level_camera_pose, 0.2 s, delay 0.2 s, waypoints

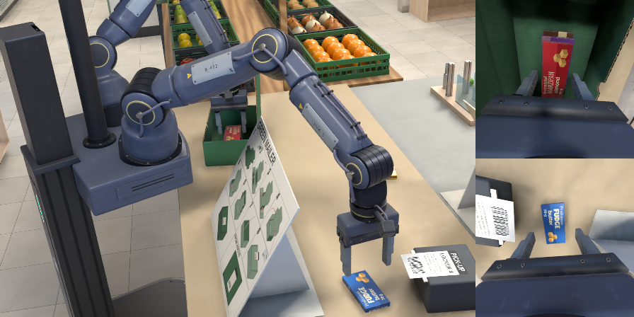R 194 777 968, 0 100 0, -96 0 -29, 77. L -87 801 1704, 0 100 0, -100 0 4, 64. Base. Camera 859, -4 47 88, 100 9 0
R548694492500600500404500471077 L478700676500600500400500504064 B500500500

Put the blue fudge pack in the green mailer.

R548709493500600500404500471077 L478688676500600500400500504064
